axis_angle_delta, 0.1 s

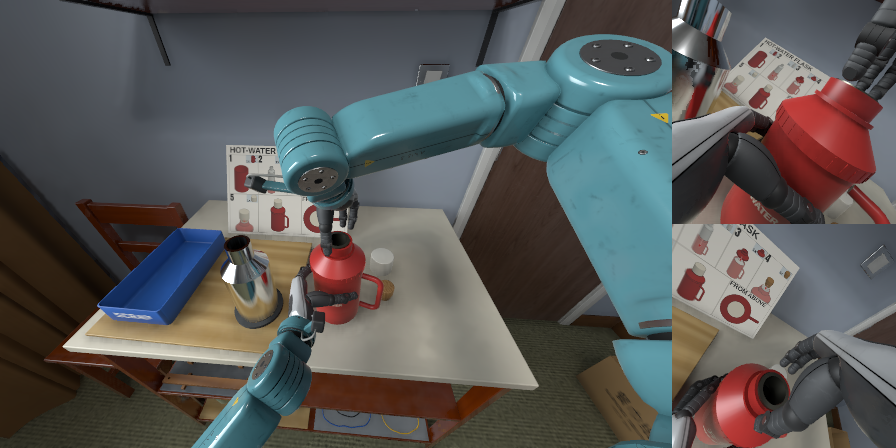R 485 -144 234, 0 0 -100, 72 -69 0, 71, tips 15 4 124, 21 90 126, 4 90 125. L 484 -133 107, 37 -89 -27, -93 -38 -1, 96, tips 17 15 122, 23 -101 125, 6 -100 126. Base. Head -20 37. Camera 175 -29 512, 75 -27 -61, -34 -94 0

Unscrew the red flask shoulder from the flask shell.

right position: 0.1 0.0 -1.6; rotation: 0.04 -0.02 -1.00 7.3; gripper: 7.1; thumb: 0.0 0.0 0.0; index: 0.0 0.0 0.0; middle: 0.0 0.0 0.0
left position: 0.1 0.0 -0.4; rotation: 0.23 0.97 0.06 0.7; gripper: 8.6; thumb: -0.4 -1.6 0.2; index: -0.2 3.0 0.2; middle: -0.1 1.5 0.0
head: 0.1 0.0
